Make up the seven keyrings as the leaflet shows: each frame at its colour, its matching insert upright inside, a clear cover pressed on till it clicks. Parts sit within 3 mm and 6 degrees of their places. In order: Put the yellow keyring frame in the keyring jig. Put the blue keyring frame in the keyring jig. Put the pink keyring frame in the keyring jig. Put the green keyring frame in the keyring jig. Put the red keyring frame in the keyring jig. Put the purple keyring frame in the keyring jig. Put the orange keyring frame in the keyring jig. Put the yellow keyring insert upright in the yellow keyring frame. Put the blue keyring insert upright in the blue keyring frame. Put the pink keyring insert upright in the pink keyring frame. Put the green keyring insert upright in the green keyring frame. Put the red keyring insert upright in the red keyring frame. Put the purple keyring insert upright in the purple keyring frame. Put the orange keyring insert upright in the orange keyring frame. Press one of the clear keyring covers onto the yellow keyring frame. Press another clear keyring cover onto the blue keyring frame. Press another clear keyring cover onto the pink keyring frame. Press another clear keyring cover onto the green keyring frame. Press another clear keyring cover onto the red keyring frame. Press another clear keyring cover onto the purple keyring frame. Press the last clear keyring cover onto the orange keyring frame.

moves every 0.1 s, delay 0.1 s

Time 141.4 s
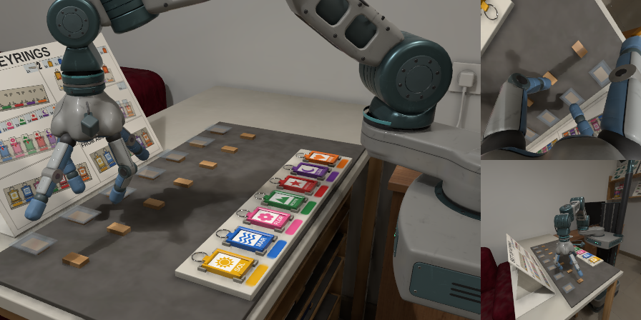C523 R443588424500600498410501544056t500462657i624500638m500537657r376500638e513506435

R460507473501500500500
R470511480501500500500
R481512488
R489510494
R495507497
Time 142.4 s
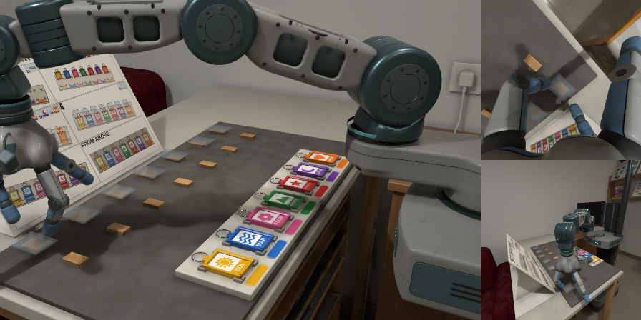C523 R424594411500600500411500545056t500462657i624500638m500537657r376500638e495523420

R499506501
R499511501
R499513500501500500500
R499512499
R499510499
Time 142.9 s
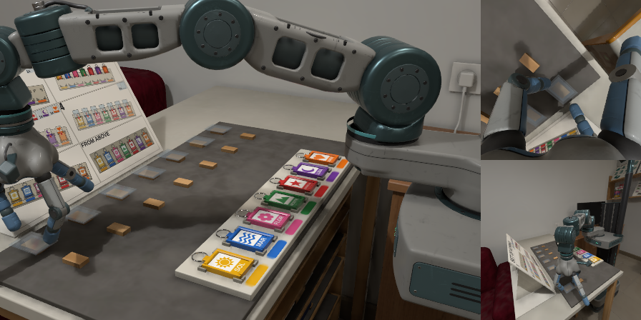C523 R423597412500600500411500545056t500462657i624500638m500537657r376500638e495525420

R499507500
hold
hold
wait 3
Rt500505500m500495500
hold
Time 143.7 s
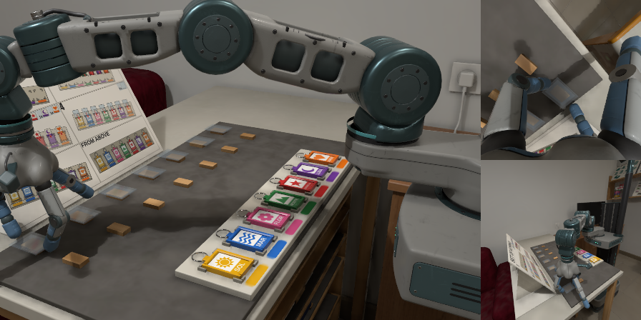C523 R423600411500600500411500545056t500463657i624500638m500537657r376500638e494526419

Rt500505500
Rt500502500m500495500
Rt500502499m500496499r501500501
Rt500505498i497500503m500492497r506500505
Ri494500505r507500506
Rt500506498i493500506m500491497r507500506
Ri493500506r507500505
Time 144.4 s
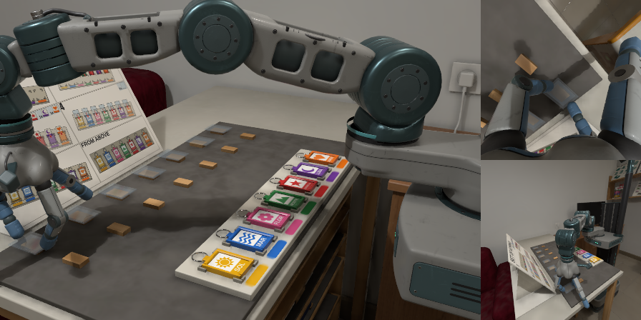C523 R423600411500600500411500545041t500470656i622500640m500529656r380500641e494526419

R500496500i493500505r507500505
R500488500i493500505r507500505
R507477499i493500505r507500505
R520469496i493500505r507500505
R534472494i493500505r507500504e530465512
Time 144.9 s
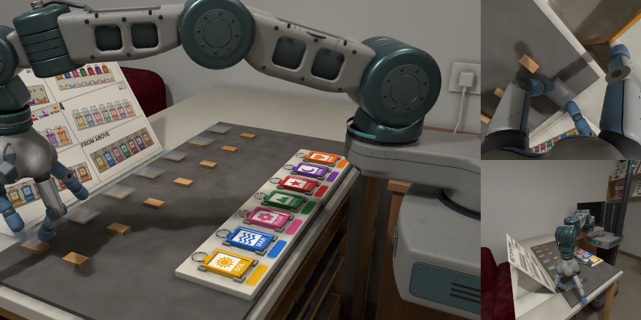C523 R424596411500600501411500545038t500471656i611500649m500528656r390500649e495523419

R546484491i496500502r506500504
R554496490i500500499
R556499488i502500498r504500502
R556500488i499500500r500500499
R555500489i494500503r499500499
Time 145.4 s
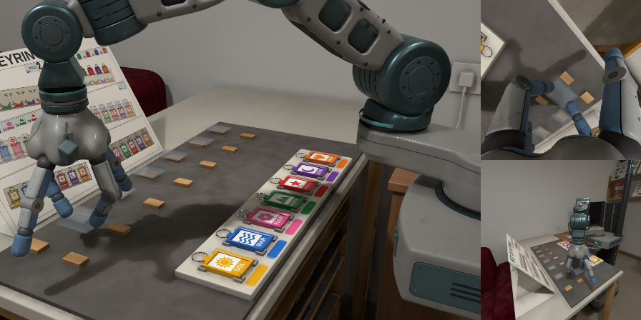C523 R447588406499600501411499545038t500471656i606500652m500528656r398500654e515504425

R555500489i493500504r502500501
R556500489i493500503r505500502
R555500488i495500502r504500502
R554500489r503500501
R549502490
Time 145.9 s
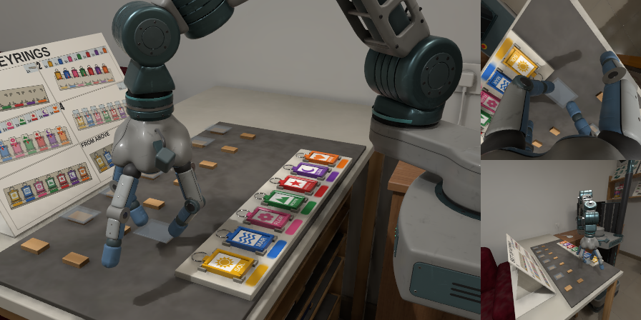C523 R476588400499600501411499545038t500471656i598500655m500528656r402500655e536491428

R541505491
R531508493
R522510496e511500501
R514509497
R508507498
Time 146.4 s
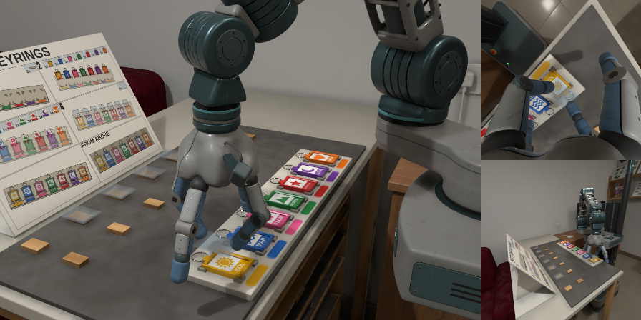C523 R496591396499600501411499545038t500471656i597500656m500528656r403500656e547487429

R503505499
hold
hold
hold
R500500500
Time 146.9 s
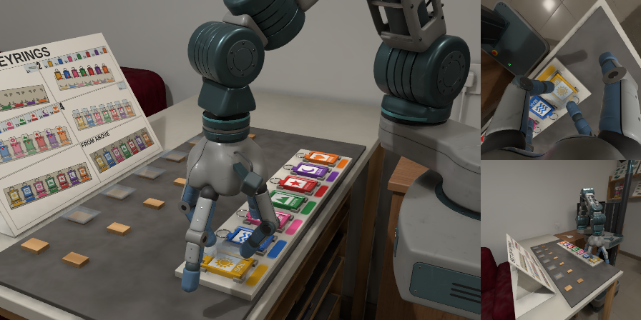C523 R498593396500600500411500545038t500471656i597500656m500528656r403500656e548487429

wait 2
R500506500
R500512500
R500514500
R500511500
R500507500
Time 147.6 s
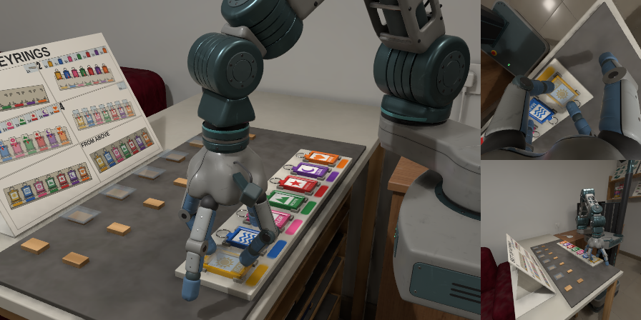C523 R498597396500600501411500545038t500471656i597500656m500528656r403500656e546489427

R500505500
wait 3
R500502500
R500499500
R500497500
R500496500
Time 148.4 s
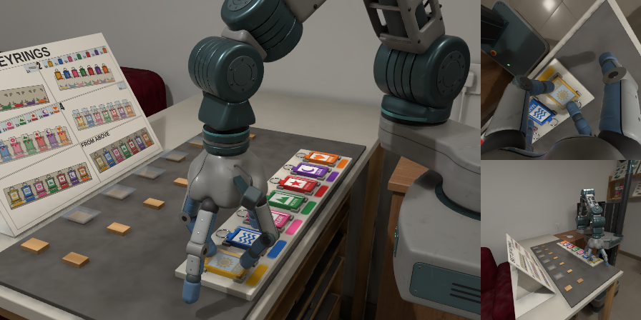C523 R498598396500600500411500545038t500471656i597500656m500528656r403500656e546489427

hold
hold
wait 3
R500501500
R500502500
R500503500
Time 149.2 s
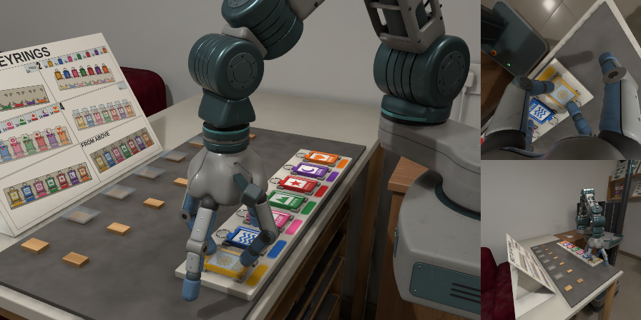C523 R498597396500600500411500545038t500471656i597500656m500528656r403500656e546488428

R500503499
hold
R500501500
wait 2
Rt500502500i503500499m500496499r497500499
R500500500t500498501i513500493m500502500r488500493
Rt500493501i516500491m500507501r483500490
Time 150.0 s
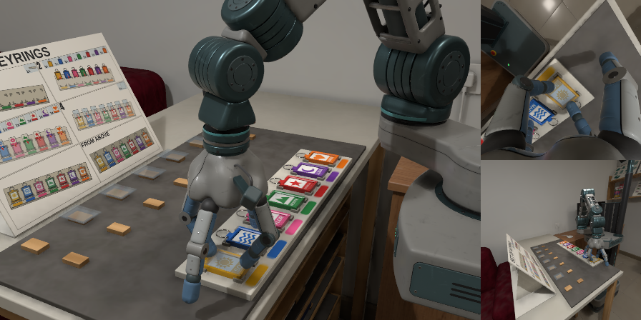C523 R498598396500600500411500545038t500471656i599500655m500528656r401500655e546489427

Rt500492501i519500487m500509501r481500487
Rt500491501i517500488r483500487
Rt500496501m500505501r488500491
R500495500
R499487500i502500498
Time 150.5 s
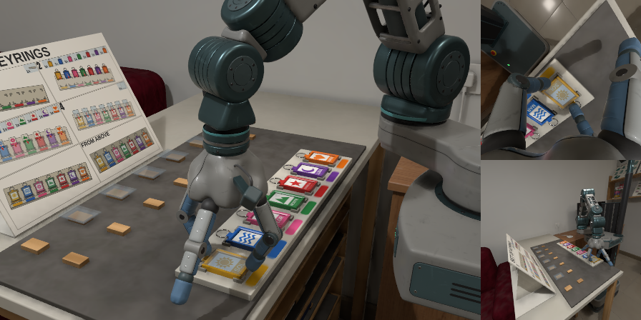C523 R498598396500600500411500545056t500462657i623500639m500537657r377500639e546489427

R491480505t500501500
R477477514
R465482522
R457491526
R453498528
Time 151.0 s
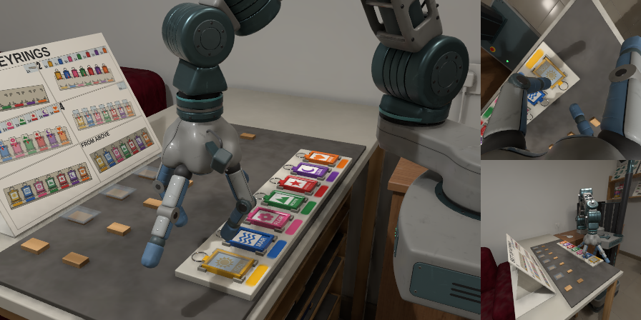C523 R490589401500600500411500545056t500462658i624500638m500537657r376500638e545488431

R451500528
R452501528e471519506
R452501528
R453500529
R452500528
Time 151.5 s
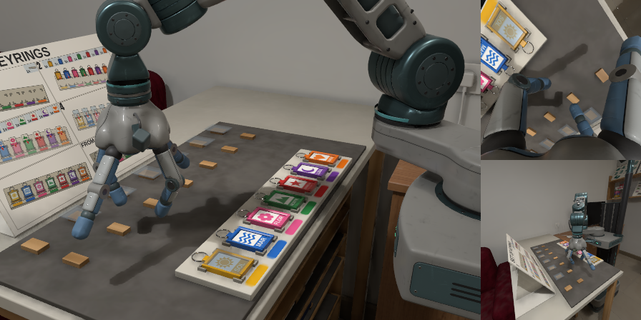C523 R462588417501600500411501545056t500462658i624500638m500537657r376500638e529496434

R453501528
R454503527
R460506523
R470511517
R480512511
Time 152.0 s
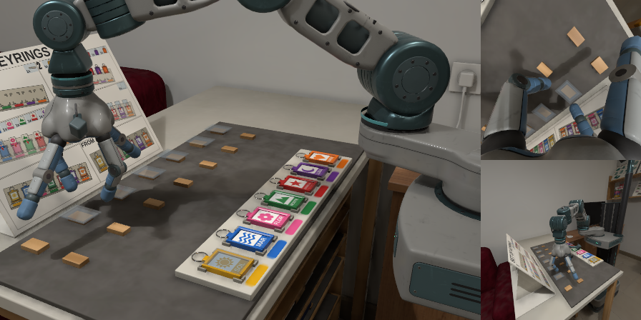C523 R441589430501600500411501545056t500463658i624500638m500537657r376500638e510508436

R489510507
R494506503500500501500
R498503501
hold
hold
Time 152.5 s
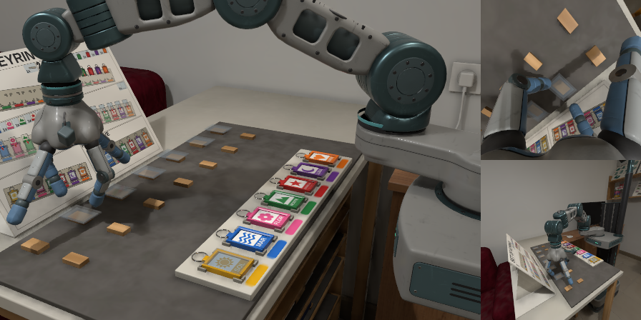C523 R435594434500600500411500545056t500463658i624500638m500537657r376500638e505514436

hold
hold
R500505499
R500511499
R499514499
R499513500
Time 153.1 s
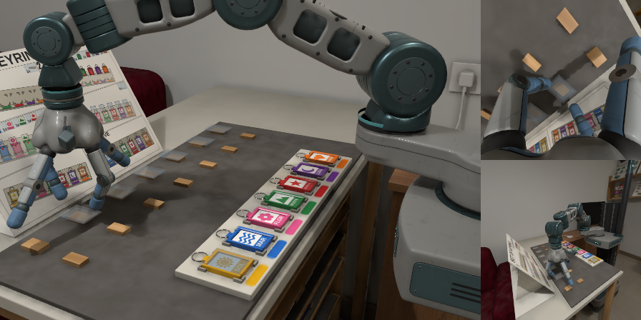C523 R435596434500600500411500545056t500463658i624500638m500537657r376500638e505514436

R500510500
R500506500
hold
hold
R500500500
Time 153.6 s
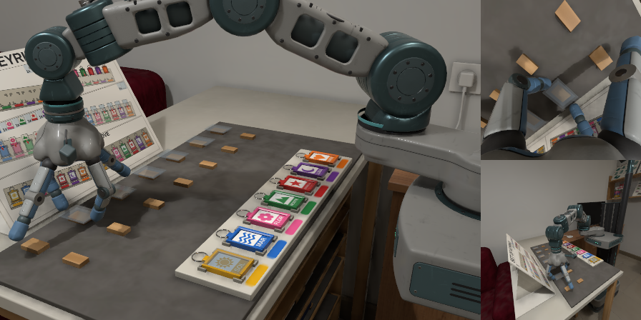C523 R434600433500600500411500545056t500463658i624500638m500537657r376500638e504516436

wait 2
Rt500505500m500495500
hold
Rt500505500m500495500
Rt500501500m500498500
Rt500503498m500495498r501500501
Rt500506498i496500503m500492497r504500504
Rt500505498i494500505m500492497r506500506
Rt500505499i493500506m500493498r507500506
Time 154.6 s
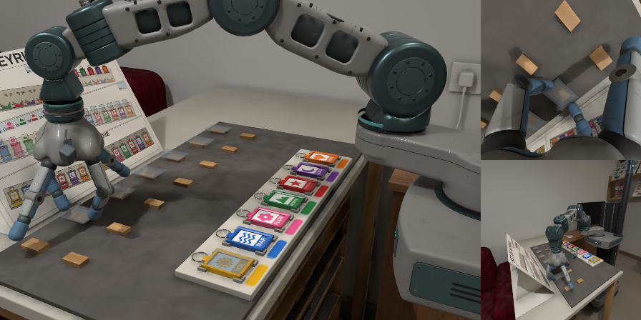C523 R434600433500600500411500545044t500469657i623500639m500532657r377500639e504516436

Ri493500505m500494498r508500506
R500496500i493500505m500495499r507500506
R500488500i493500505r507500505
R507478498t500503499i493500505r507500505e509490502
R519469494i493500505
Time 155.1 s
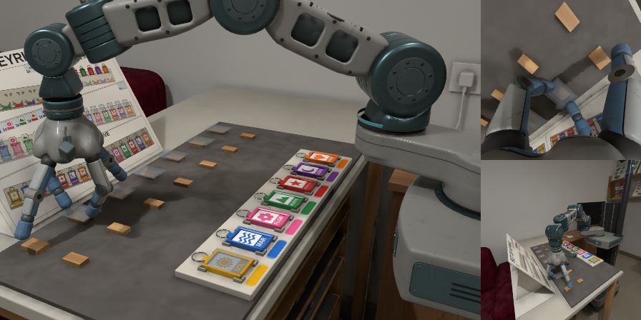C523 R434598433500600500411500545038t500471656i613500647m500528656r387500648e504515436

R533472491i493500504r505500503
R544485487i493500504
R551496485i494500503
R553499485i494500503r503500502
R553499485i495500502r503500502
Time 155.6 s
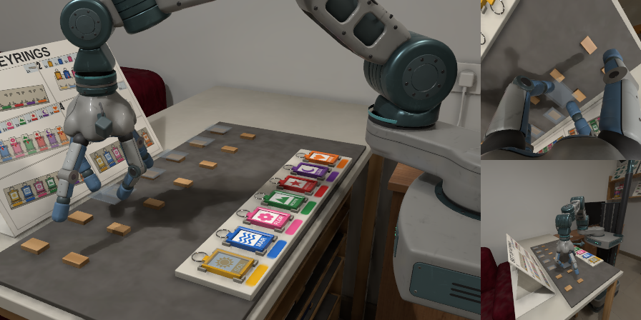C523 R452588428499600500411499545038t500471656i603500653m500528656r394500652e521501437

R553500484i496500502
R553500484r501500500
R553500484r499500499
R553500485r500500499
R552500485r502500501e535489504
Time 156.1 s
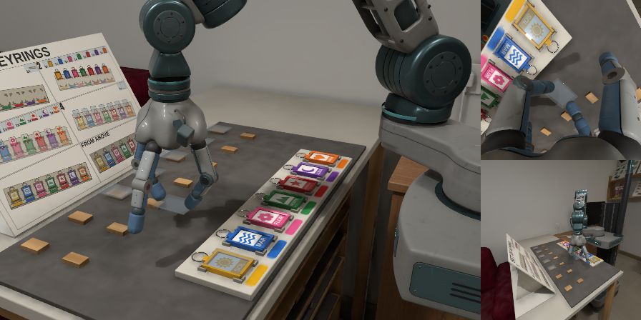C523 R480588420499600500411499545038t500471656i598500656m500528656r397500654e542489438

R547502486r504500502
R539505488r505500502
R529508491
R520510494r503500501
R513509497
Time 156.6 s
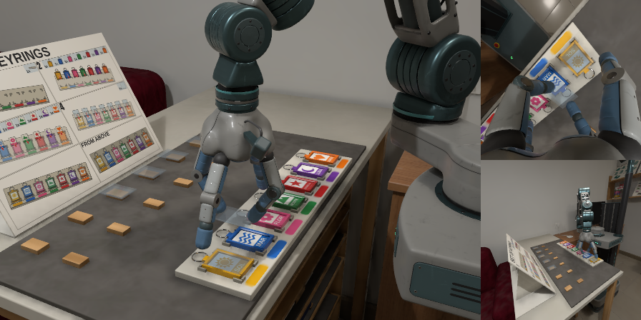C523 R503590413499600500411499545038t500471656i597500656m500528656r402500655e557484438

R507507498
R503504499
R502502500
hold
R500500500
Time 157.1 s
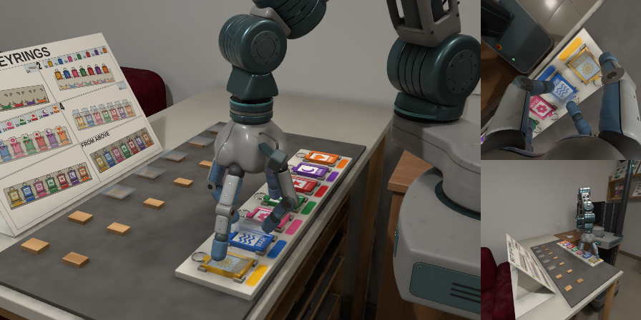C523 R507593412500600500411500545038t500471656i597500656m500528656r403500656e557484438

hold
hold
R500506500
R500512500
R499514500
R499512501
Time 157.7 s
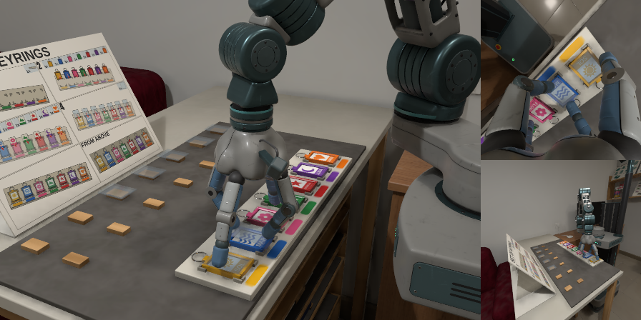C523 R507596412500600500411500545038t500471656i597500656m500528656r403500656e556485437

hold
R500505501
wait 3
R500502501
R500499500
R500497500
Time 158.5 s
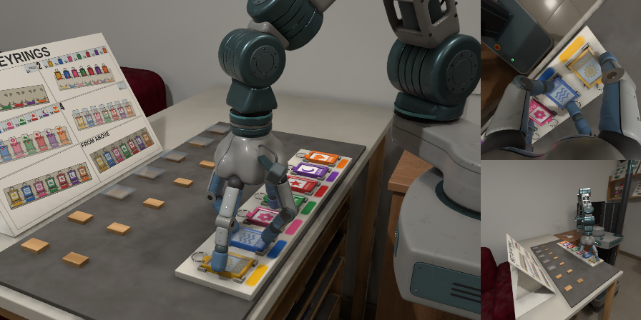C523 R506598412500600500411500545038t500471656i597500656m500528656r403500656e555485437

R500496500
R500497500
hold
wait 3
R500501500
R500502500
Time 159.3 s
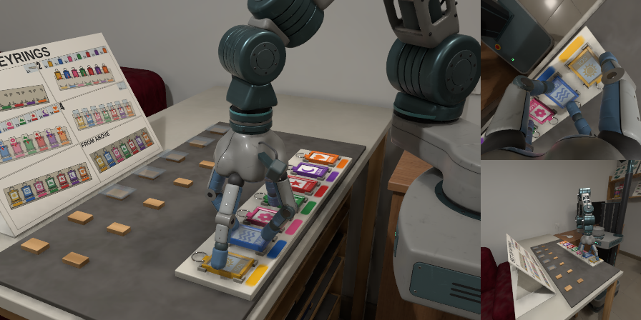C523 R506597412500600500411500545038t500471656i597500656m500528656r403500656e555485437

R500503500
R500503500
hold
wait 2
Rt500500499i507500496m500499499r493500497
R500500500t500495501i517500490m500505501r482500490
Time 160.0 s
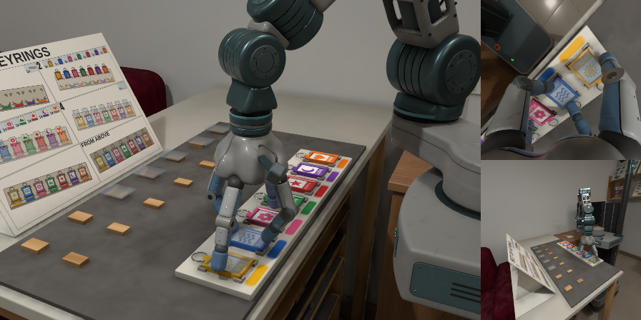C523 R506598412500600500411500545038t500471656i597500656m500528656r403500656e555485437

Rt500492501i520500487m500509501r479500487
Rt500492502m500510502r484500489
Ri512500491r489500491
R500498500r492500493
R500491501i505500496m500501500
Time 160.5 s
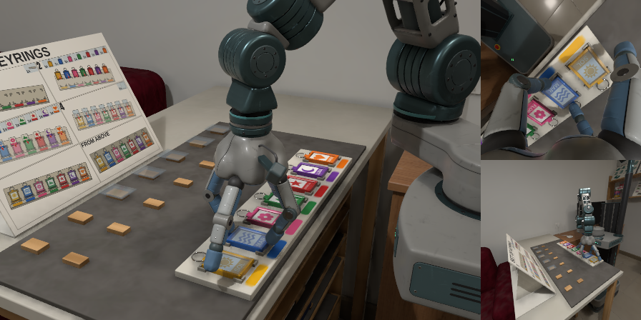C523 R506598412500600500411500545053t500464657i617500644m500536657r382500644e555485437

R497483503i503500497
R485478511r499500499
R471478520
R461487527
R456496531
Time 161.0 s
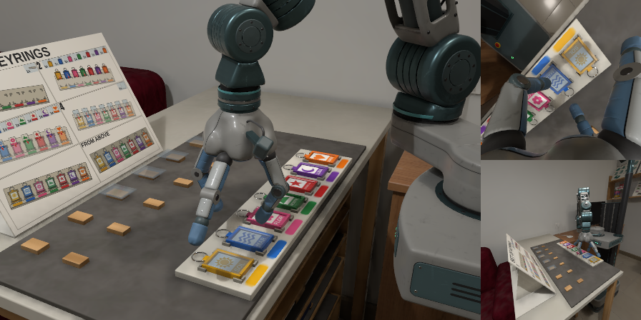C523 R502590415500600500411500545056t500463658i624500638m500538658r376500638e556484440

R454500532
R454500532
R455500533e471518509
R455501533
R455501533
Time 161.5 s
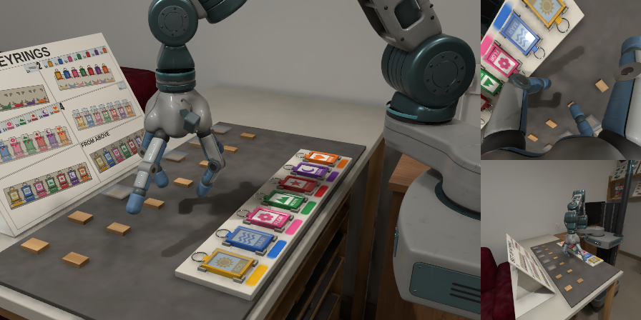C523 R477588433501600500410501545056t500463658i624500638m500538658r376500638e540491443

R454501531
R455502531
R458504530
R466508524
R475512516
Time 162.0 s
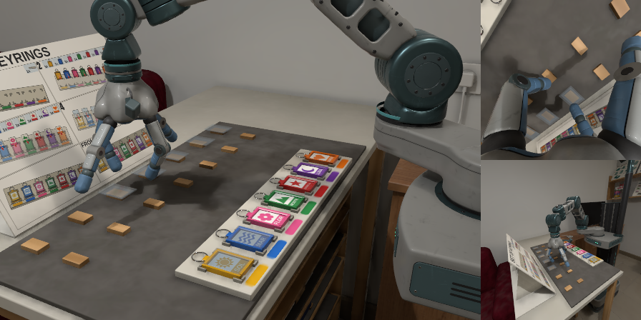C523 R453589450501600500411501545056t500463658i624500638m500538658r376500638e522502448

R485511509
R492509505
hold
R499501500
hold
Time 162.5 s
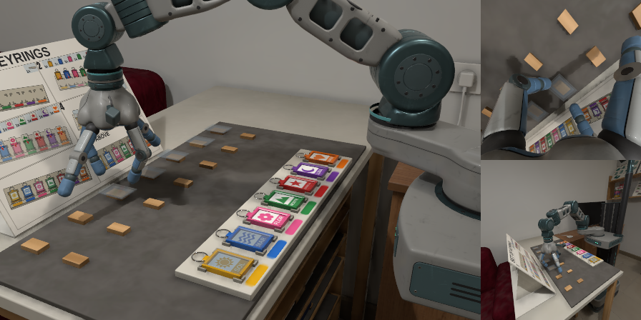C523 R446594456500600500411500545056t500463658i624500638m500538658r376500638e515509449

hold
hold
R500506500
R499511500
R499514500
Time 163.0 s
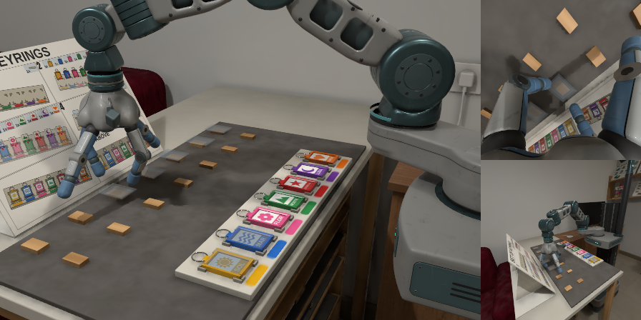C523 R445595456500600500411500545056t500463658i624500638m500538658r376500638e514509449

R499513499
R500509500
R500506500
R500503500500501500500
hold
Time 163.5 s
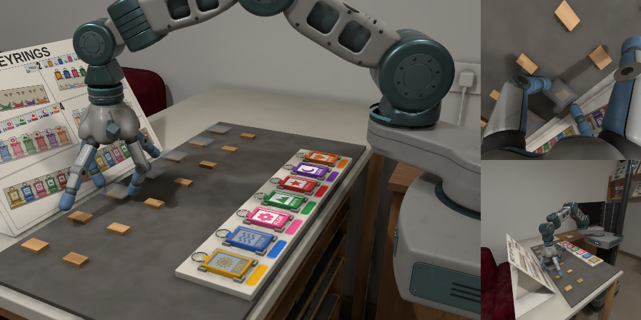C523 R445600456500600500411500545056t500463658i624500638m500538658r376500638e513511449

R500500500
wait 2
Rt500506500m500495500
hold
Rt500506500m500495500
Rt500502499m500499499
Rt500504498i499500502m500494498r502500502
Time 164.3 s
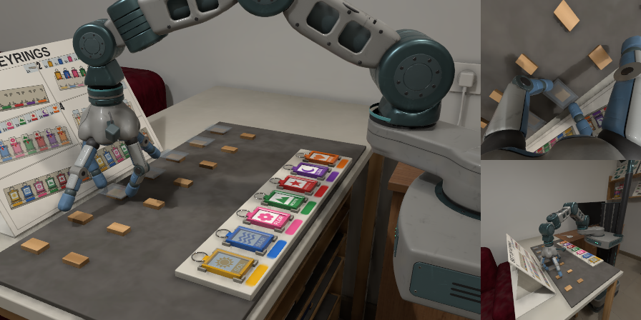C523 R445600455500600500411500545049t500467658i624500638m500535658r376500638e513511449

Rt500506498i496500504m500491497r507500506
Rt500505498i493500506
Rt500505499i493500506m500493498r507500506
Ri493500505m500494498r507500505
Rt500503499i493500505r507500505
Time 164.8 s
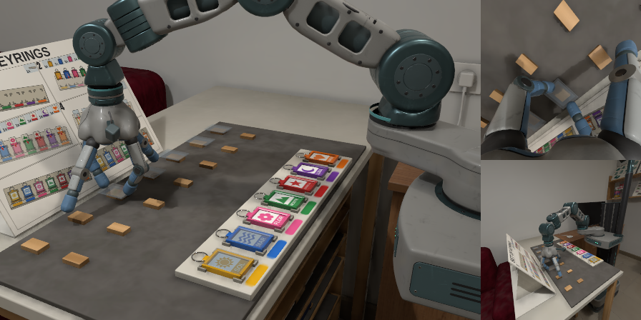C523 R445600455500600500411500545038t500472656i618500644m500529656r383500644e513511449

Ri493500505r507500505
R500496500i493500505r507500505
R500488500i493500505r507500505
R507478498i493500504r507500504e511490501
R518470493i493500504r503500502
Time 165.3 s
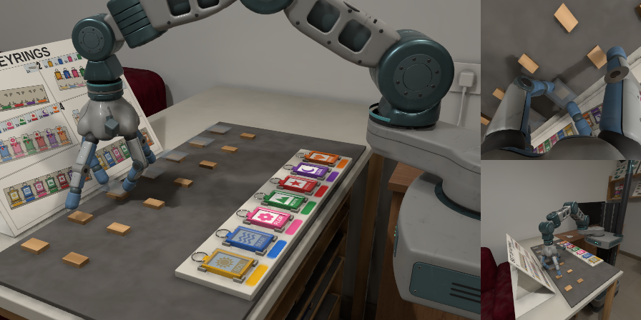C523 R445597455500600500411500545038t500472656i607500651m500529656r393500652e513510449

R531473488
R542484483i494500503r502500501
R549495481r501500500
R552499480
R552500480i497500501r501500500
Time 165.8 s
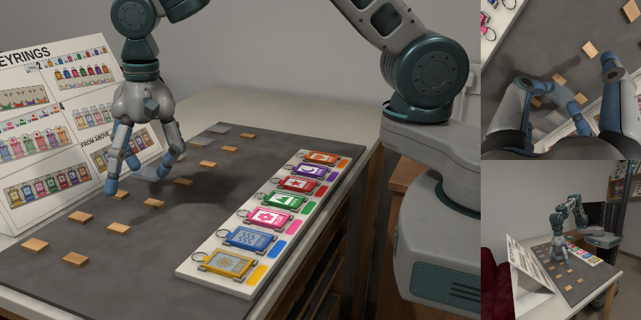C523 R462588449499600501411499545038t500472656i600500655m500529656r397500654e530497448

R551500479r503500502
R551500480r504500502
R551500480499499499500
R550500480e538488499
R549500480e537490499
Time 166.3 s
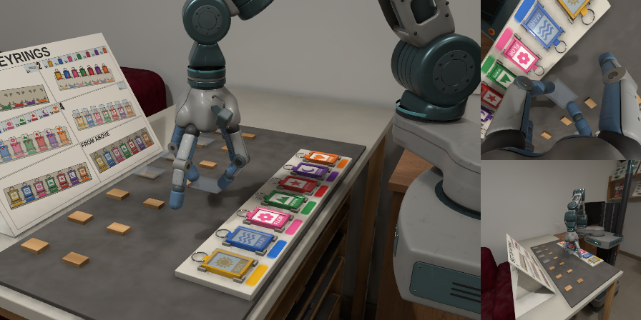C523 R489588438499600500411499545038t500472656i597500656m500529656r400500655e551486446

R545501482r502500501
R537505485
R528508489
R520510492
R512509495
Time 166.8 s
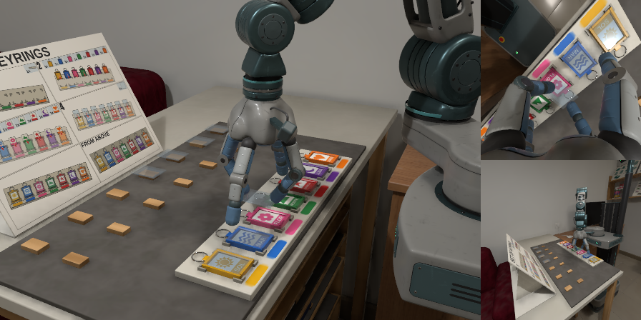C523 R512591429499600500411499545038t500472656i597500656m500529656r403500656e567482446

R507507497
R503504499
R501502499
hold
R500500500
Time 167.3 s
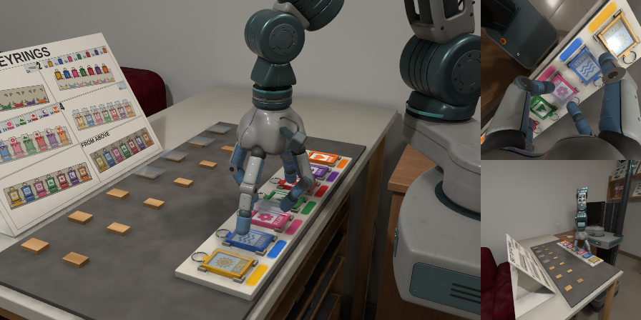C523 R515593428500600500411500545038t500472656i597500656m500529656r403500656e567482445

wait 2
R500506500
R500512500
R499514500
R500512501
hold
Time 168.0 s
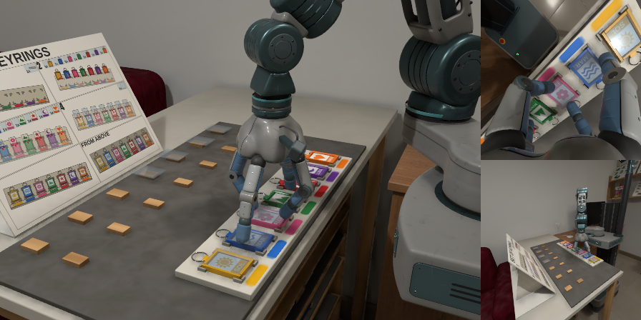C523 R515597428500600500411500545038t500472656i597500656m500529656r403500656e564483444

R500505500
hold
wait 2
R500502500
R500499500
R500497500
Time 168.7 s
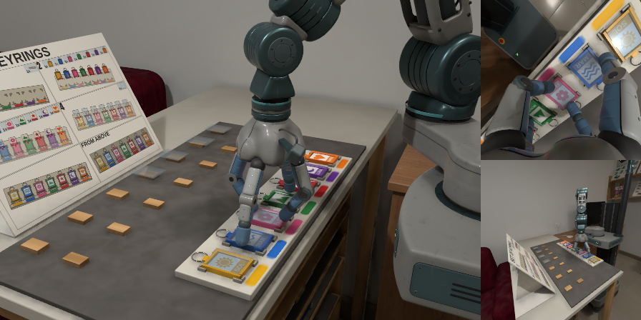C523 R515598428500600500411500545038t500472656i597500656m500529656r403500656e564483444

R501496500
hold
hold
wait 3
R500501500
R500502500
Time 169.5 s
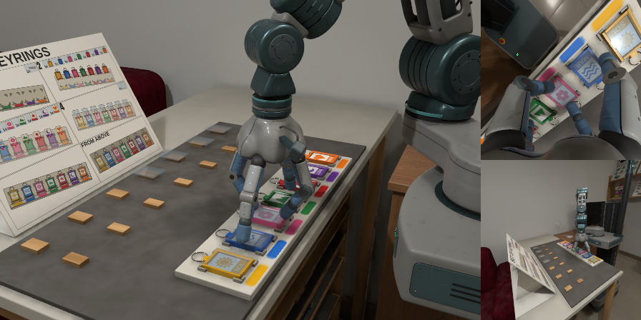C523 R515597428500600500411500545038t500472656i597500656m500529656r403500656e565482445

R500503500
hold
R500501500
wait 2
Rt500502499i503500499m500496499r497500498
Rt500498500i512500494m500501500r487500493
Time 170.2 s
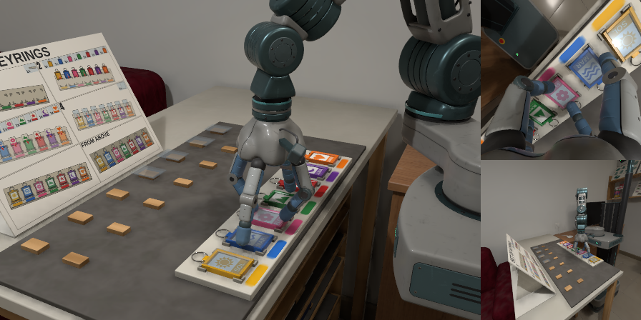C523 R515598428500600500411500545038t500472656i597500656m500529656r403500656e564483444

Rt500493501i520500488m500507501r482500490
Rt500491502i516500490m500509502r482500488
Rt500491502i514500490m500510502r487500491
Rt500496501i511500491m500505501r492500493
Rt500499500r494500495
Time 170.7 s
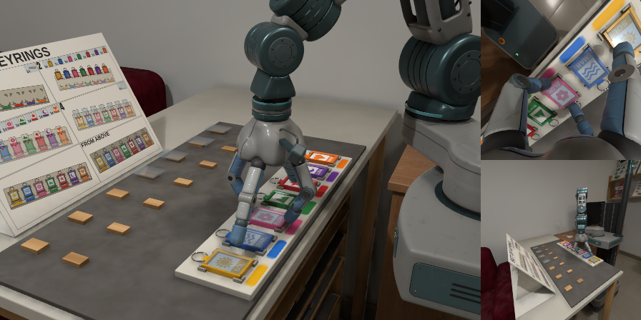C523 R515598428500600500411500545056t500463658i618500644m500537658r382500643e564483444

Rr495500495
R499495501
R499486501
R492479507
R479477518
